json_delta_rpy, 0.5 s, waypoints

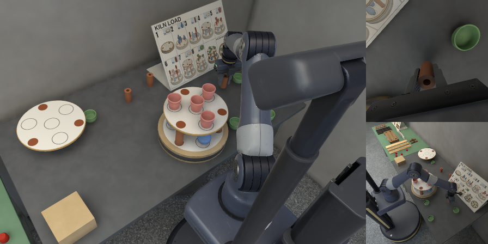R 524 -347 52, 0 0 -100, -34 -94 0, 29. Base. Camera -151 501 974, 48 -44 -75, -61 -79 7

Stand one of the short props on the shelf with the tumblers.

{"arm": {"position": {"x": -76.3, "y": 83.9, "z": 139.0}, "grip": 0.21}, "base": {"forward": -0.1, "left": 0.1, "turn_left": 0.0}}
